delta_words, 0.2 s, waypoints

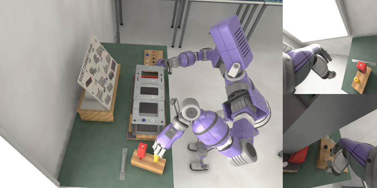R 189 1195 1220, 8 91 40, -90 -11 42, 8, tips 17 31 107, 18 63 108, 6 44 75, -10 41 66. L 112 819 368, 0 100 0, 74 0 67, 40, tips 15 -19 124, 21 -75 125, 4 -74 126, -13 -75 121. Base. Camera 1211, 2 78 62, 100 -3 0

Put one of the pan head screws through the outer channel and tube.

R left 1 down 3t500500500i500500500m500500500r500500500 L right 0t500500500i500500500m500499500r500500500
